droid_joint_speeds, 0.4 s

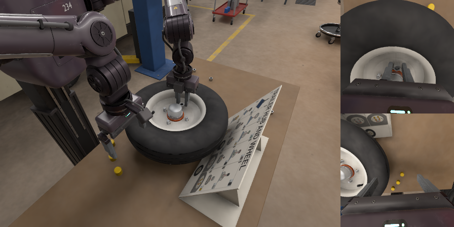R joints 128 44 -125 124 -69 19 0, 396 -179 249, -1 1 -100, -25 -97 -1, 110. L joints 105 27 -117 101 -67 8 66, 469 106 159, 1 -1 -100, 99 -11 1, 25. Torso joints 785. Base. Camera 624 -442 664, -25 66 -71, 95 32 -4

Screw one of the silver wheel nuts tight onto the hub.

[0.00, 0.00, 0.00, 0.00, 0.00, 0.00, 0.00, 0.00, -0.09, 0.03, 0.13, 0.02, -0.12, -0.09, 2.02, 0.92, 0.000, 0.000, 0.000, 0.000]
